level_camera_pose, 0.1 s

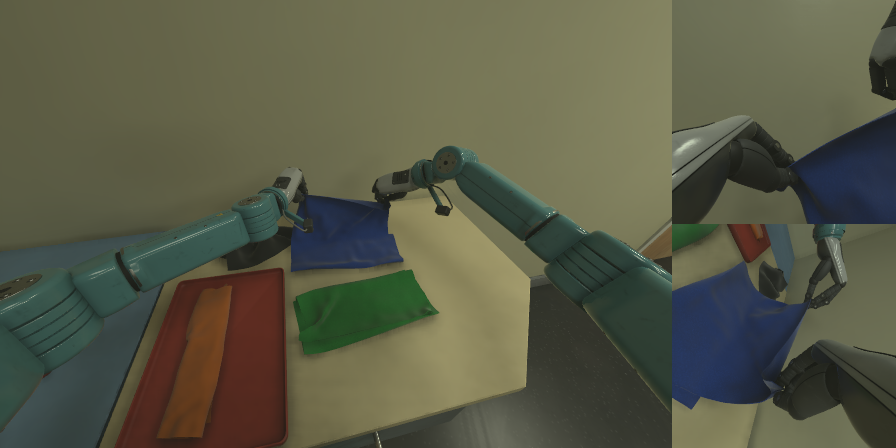R 140 379 578, 2 82 57, -98 -8 16, 0, tips 13 44 122, 21 55 124, 5 51 123. L -88 343 548, 16 74 65, -9 67 -74, 0, tips 13 -39 125, 23 -47 124, 5 -49 126. Base. Head -9 39. Camera 1298, 0 63 78, 100 0 0
R535595394502582557402492516000t500500500i500500500m500500500 L478586387516574565491567426000t500500500i500500500m500500500 B500500500 E500500

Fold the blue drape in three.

R535595395t504511496i499491496m500498499 Lt504476491i497512494m499508496
